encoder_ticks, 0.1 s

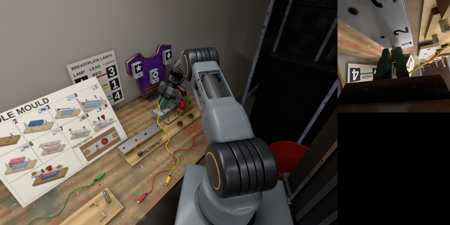R joints 67 66 59 32 76 -130, 366 -464 60, 37 45 -81, -76 65 0, 11. Torso joints 575. Base. Camera 141 257 618, 20 -75 -63, -97 -24 -2
2807,2797,2719,2418,2909,565,11,575,0,0,2048

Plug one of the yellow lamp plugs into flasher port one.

2809,2801,2713,2413,2909,566,0,575,0,0,2048
